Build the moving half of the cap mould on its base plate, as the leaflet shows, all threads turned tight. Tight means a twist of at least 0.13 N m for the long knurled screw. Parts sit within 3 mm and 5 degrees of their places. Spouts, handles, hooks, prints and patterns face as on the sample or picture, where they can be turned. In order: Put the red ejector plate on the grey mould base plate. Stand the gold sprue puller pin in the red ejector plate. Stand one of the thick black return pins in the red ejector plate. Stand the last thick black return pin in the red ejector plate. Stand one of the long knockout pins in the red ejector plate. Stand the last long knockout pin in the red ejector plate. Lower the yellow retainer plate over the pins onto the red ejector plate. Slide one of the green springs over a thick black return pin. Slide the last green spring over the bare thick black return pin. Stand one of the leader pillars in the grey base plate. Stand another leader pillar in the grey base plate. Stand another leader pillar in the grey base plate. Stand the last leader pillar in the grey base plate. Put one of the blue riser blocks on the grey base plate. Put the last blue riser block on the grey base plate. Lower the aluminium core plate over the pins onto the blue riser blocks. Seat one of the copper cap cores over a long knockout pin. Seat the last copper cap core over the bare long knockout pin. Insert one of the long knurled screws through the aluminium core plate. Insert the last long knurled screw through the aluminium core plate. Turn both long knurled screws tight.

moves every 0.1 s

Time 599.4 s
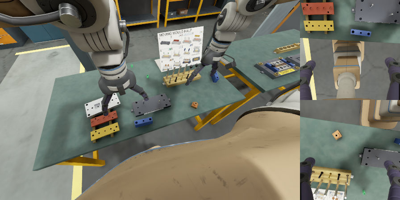C555 R559585337500600500408500460126t500426646i500574647e599492306 L477574295500600500592500540126t500575646i500426647e432497267 E476556

R499498498 L499499498
B502497499
B507488497
B513476493
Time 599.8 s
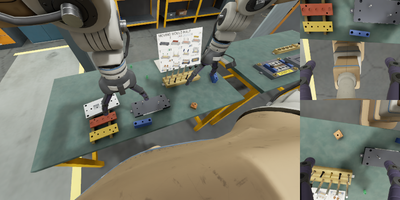C555 R560584338500600500408500460126t500426646i500574647e599492306 L478574296500600500592500540126t500575646i500426647e433497267 E476556

R503501502 B519465490
B525457488
B529450486
B530447485
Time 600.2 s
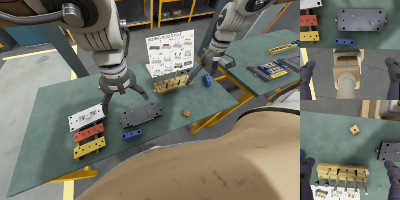C555 R560585338500600500408500460126t500426646i500574647e596492304 L478574296500600500592500540126t500575646i500426647e430497264 E476556

B530447485
B528450486
B526454487
B521463489
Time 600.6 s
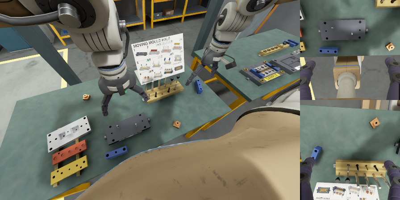C556 R559585337500600500408500460126t500426646i500574647e596492303 L477574295499600500592501540126t500575646i500426647e430497264 E476556

B515473492
B509484496
hold
hold
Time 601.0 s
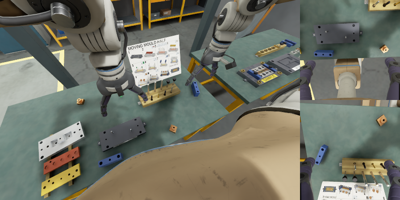C556 R559584336500600500408500460126t500426646i500574647e598492305 L477574294500600500592500540126t500575646i500426647e430497266 E476556

hold
hold
hold
hold
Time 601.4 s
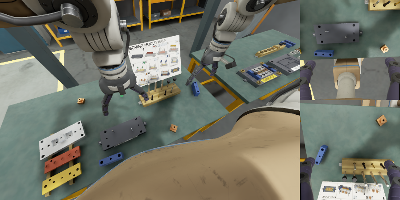C555 R559585337500600500408500460126t500426646i500574647e599492306 L478574295500600500592500540126t500575646i500426647e432497267 E476556

hold
hold
R499498498
Re492491497
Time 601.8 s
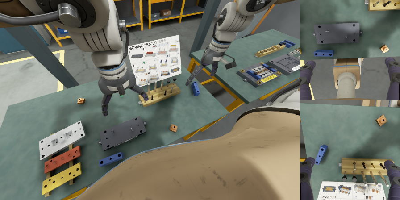C555 R559585337500600500408500460126t500426646i500574647e599492306 L477574295500600500592500540126t500575646i500426647e432497267 E476556

Re487483494
Re485482494
R503500497500501500500e491489495 L496501497500498500500t500489500i500511500
R510504495500504500500e505501497 L489504494500495500500t500488500i500512500e490499499
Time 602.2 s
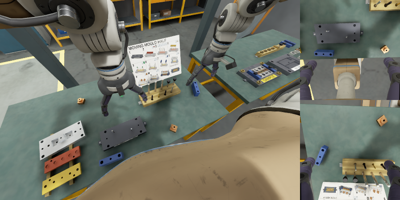C555 R561585337500600500408500461126t500426646i500574647e594485303 L476575295500600500591500542121t500569647i500432647e432497267 E476556

R519510493500509500500 L480509491500490500500t500489500i500511500e480496497
R529517490500513500500 L472517488500485500500t500492499i500510499e472496495
R536523489500515500500 L466524485500483500500t500494500i500511500e467501495
R539525488501516500500 L463526483500481500500t500494500i500511500e464509497
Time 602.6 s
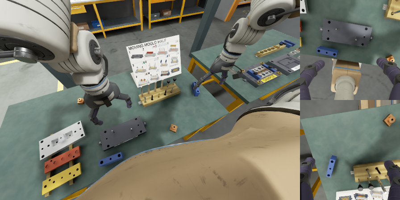C555 R574594333499600499402499480126t500426646i500574647e604492300 L464583290500600500579500561096t500558646i500445647e420496265 E476556

R540526487501516499500 L462526483500481500500t500494500i500512500
R541526486500517499500 L461526483500481500500t500493500i500512500
R541526487500517499500 L462525484500481500500t500493500i500512500
R540526487500517499500e516514487 L463525484500481500500t500492500i500505500
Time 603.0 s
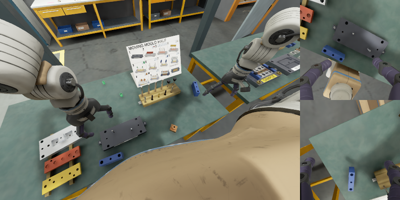C555 R592606328499600499400499505126t500426646i500574647e617502293 L447595284500600500558500582075t500550646i500459647e403504264 E476556

R540525487500516499500e509505490 L462526484500481501500t500492500i500505500
R538522488501515498500e506505493 L463525485500481501500t500492500
R534520489501514498500e506507494 L463525484500481500500t500492500
R528517491500512499500e505507497 L462525484500481500500i500514498
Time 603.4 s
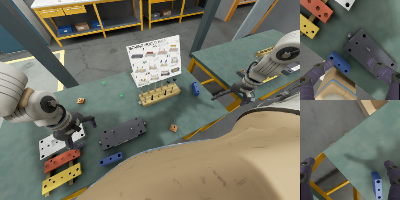C555 R607617324500600500404500527126t500426646i500574647e621505289 L431607277500600500532500595062t500540646i500462647e388512259 E476556

R521514493500509500500 L462525484500481500500t500497500i500501500
R514511495501505500500 L463525484500481500500
R503505497501503499500 L463525485500481501500
R489496501 L463525485500482501500
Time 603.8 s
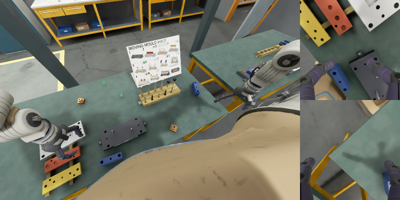C555 R611621322500600500406500535126t500426646i500574647e622507289 L414619272500600500503500600058t500538646i500463647e375522249 E476556

R475491506 L463525485501482501500
R461490510 L463525484501481501500
R454490512 L464524485500481500500
R453489512e495522522 L466523486500483500500
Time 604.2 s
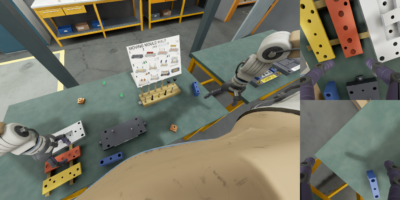C555 R595617328501600500406501535126t500426646i500574647e622512293 L398630266500600500475500597059t500538646i500463647e367531236 E476556

R455489512e484509529 L469521487500484500500
R455489512e474492533 L473518488501486501500
R453489512 L477516490501488501500
R459490510 L484513493500492500500
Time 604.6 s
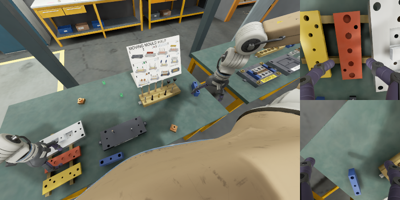C555 R576613333502600500406502535126t500426646i500574647e612511307 L387639261500600500456500590059t500538646i500463647e363536227 E476556

R469492507 L490509495500495500500
R484495504 L497504497
L500500498
hold
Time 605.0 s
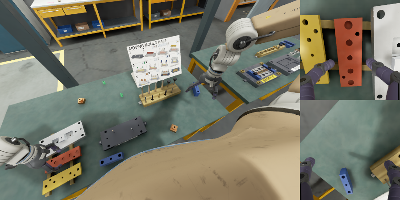C555 R570612335501600500406501535126t500426646i500574647e605507312 L386641261500600500453500588059t500538646i500463647e363537225 E476556

hold
hold
hold
R500498498 L500498499
hold
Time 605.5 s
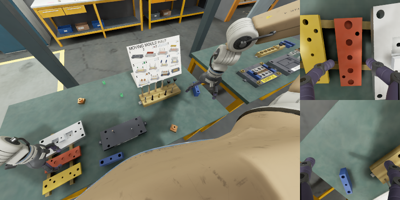C555 R570612335501600500406500535126t500426646i500574647e605508312 L386641261500600500454500589059t500538646i500463647e362537225 E476556

R501498498 L501498499
hold
hold
R495499500 L500505499
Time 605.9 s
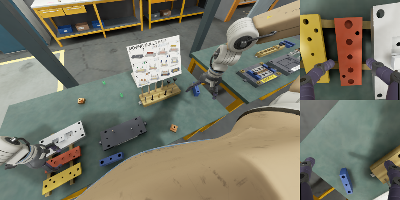C555 R570612335500600500406500535126t500426646i500574647e606508312 L386641261500600500454500589059t500538646i500463647e362537225 E476556

R490499502 L499511499
R493499501 L499511499
L500509499
R500498499 L501507499
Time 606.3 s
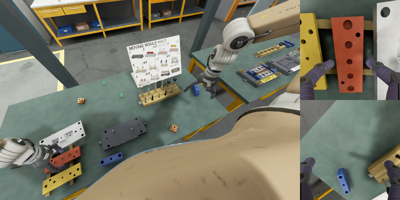C555 R567612336501600500406501535126t500426646i500574647e603507313 L386646261500600500454500589059t500538646i500463647e363540226 E476556

L501506499
L500504499
hold
R500499499
hold
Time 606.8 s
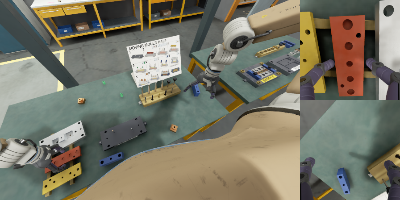C555 R567612336501600500406500535126t500426646i500574647e603507313 L386648261500600500454500589059t500538646i500463647e363541227 E476556

Lt500495500i500505500
hold
Lt500495500i500505500
Lt500495500i500501500
Lt500495500
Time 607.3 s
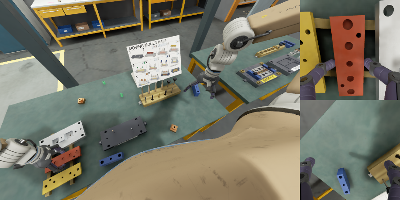C555 R567612336501600500406500535126t500426646i500574647e603507313 L386648261500600500453500589051t500532646i500465647e363541227 E476556

Lt500487497i500520495
Lt500475491i500539485
Lt500465485i500552474
hold
Lt500465485i500551474
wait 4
L501497498
hold
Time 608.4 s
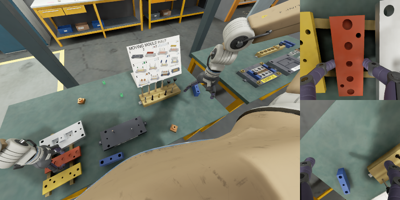C555 R567612336501600500406500535126t500426646i500574647e603507313 L386648260500600500454500589046t500530646i500468646e363541227 E476556

hold
hold
L500493499
L500487499
L501482500
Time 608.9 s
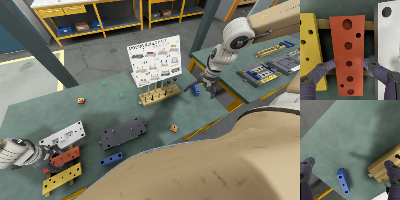C555 R567612336501600500406500535126t500426646i500574647e603507313 L386645260500600500454500589046t500530646i500468646e363540226 E476556

L501480499
L501483499
hold
L500495500
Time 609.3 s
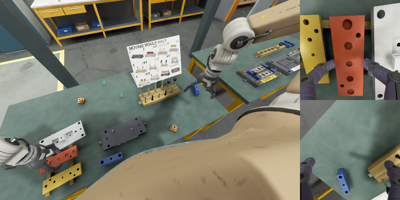C555 R567612336501600500406500535126t500426646i500574647e603507313 L386641260500600500454500589046t500530646i500468646e362538225 E476556

hold
L501495500
L506487502
L514479505501501500500
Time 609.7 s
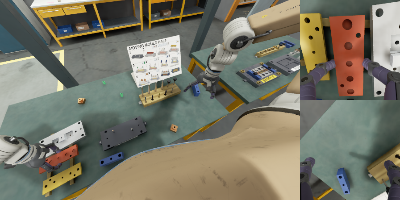C555 R567612336501600500406501535126t500426646i500574647e603507313 L388638261500600500454500589046t500530646i500468646e363537225 E476556

L527477512
L539480518500501500500e514491538
L546483522499501500500e520493547
L548487522499502500500e525497548
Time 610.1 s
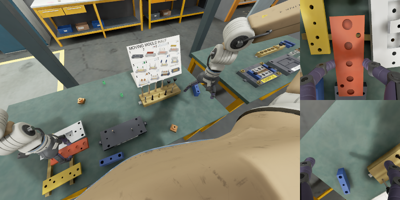C555 R567612336501600500406501535126t500426646i500574647e603507313 L405631269499600500455500589046t500530646i500468646e368533238 E476556

L550489523e529499547
L549492521e532497543
L544493519500501500500e533499537
L538494517e531498530
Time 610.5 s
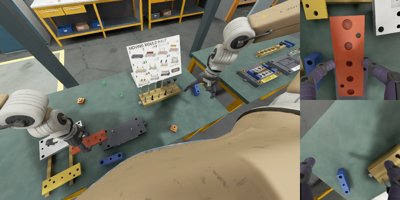C555 R567612335501600500406500535126t500426646i500574647e603506313 L425629278499600500457500590046t500530646i500468646e382533257 E476556

L526495512501501499500
L515496507
L506497501
L501497499
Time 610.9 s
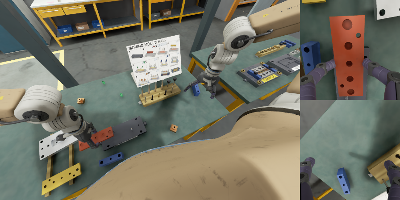C555 R567612335500600500406500535126t500426646i500574647e603506313 L431629281500600500457499590046t500530646i500468646e388533262 E476556

hold
L500496499
L501496499
L507495503
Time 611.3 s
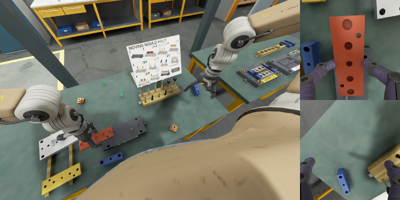C555 R567612335500600500406500535126t500426646i500574647e603506313 L431628282500600500457499590046t500530646i500468646e389533262 E476556

L515494508500501500500
L526496513
L535500517500501500500
L538502517
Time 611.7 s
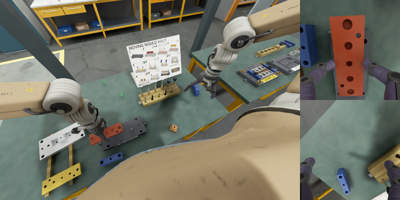C555 R567612335501600500406500535126t500426646i500574647e603506313 L444629288500600500459500591046t500530646i500468646e399534269 E476556

L537503516500501500500
L532501513
L524499510
L515501505
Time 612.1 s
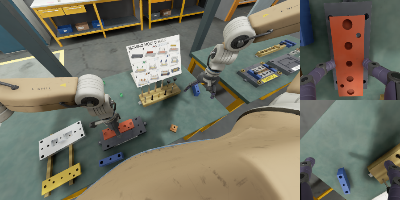C555 R567612335500600500406500535126t500426646i500574647e602506313 L457631294499600499459500591046t500530646i500468646e413537274 E476556

L509503502501501499500
hold
hold
L499496499
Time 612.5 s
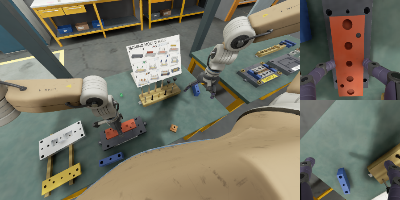C555 R567612335500600500406500535126t500426646i500574647e603506313 L458633294500600500460500592046t500530646i500468646e415538274 E476556

hold
hold
L500499498500500501500
L500502498
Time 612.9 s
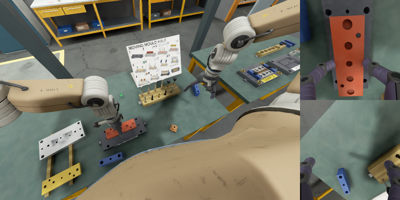C555 R567612335500600500406500535126t500426646i500574647e603506313 L458633294499600500460500592046t500530646i500468646e416538275 E476556

L499503499
L498502499
L499502499
L500502499
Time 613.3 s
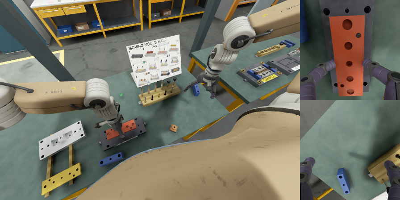C555 R567612335500600500406500535126t500426646i500574647e603506313 L458636295499600500460500592046t500530646i500468646e416540275 E476556

L500502498
L500501498
L500502499
L500501499
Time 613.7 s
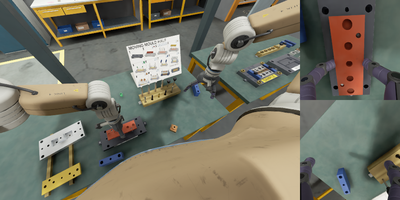C555 R567612335500600500406500535126t500426646i500574647e603506313 L458639295499600500460500592046t500530646i500468646e417542275 E476556

L500499499
hold
hold
L500505499
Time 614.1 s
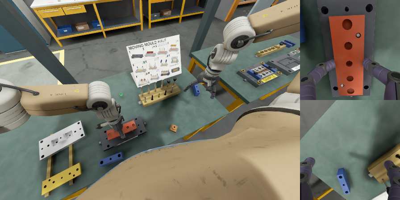C555 R567612335500600500406500535126t500426646i500574647e603506313 L458639295499600500460500592046t500530646i500468646e417542275 E476556

L500513499
L500512499500500500500
L500506499
L500503498
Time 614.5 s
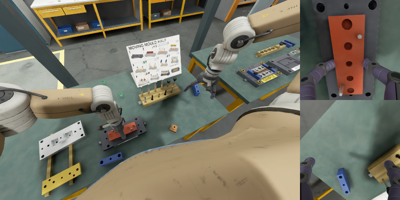C555 R567612336500600500406500535126t500426646i500574647e603506313 L458645295499600500460500592046t500530646i500468646e418546274 E476556

hold
hold
hold
R500497498t500512500i500488500 L500498499t500481494i500529491
R500495498 Lt500499500i500501500
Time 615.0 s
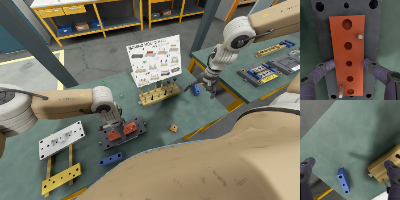C555 R567611335500600500406500535126t500428646i500571647e603506313 L458645295499600500460500592046t500530646i500467646e418547274 E476556

Rt500511500i500489500 Lt500502500i500498500
Rt500507499i500490499 Lt500504500i500496500
Rt500506500i500489500 Lt500506500i500495500
Rt500505500i500489500 L499497498t500506500
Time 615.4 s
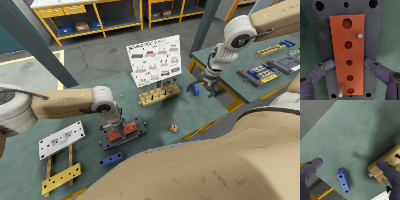C555 R567611335500600500406500535098t500441646i500556647e603506312 L458645295499600500460500592055t500535646i500464646e418547274 E476556

Rt500506500i500488500 L498490498t500503500i500498500
Rt500507500i500489500 L497482498e499485502
Rt500508500i500489500 L491478495i500501500e491482500
Rt500508500i500488500 L482477491
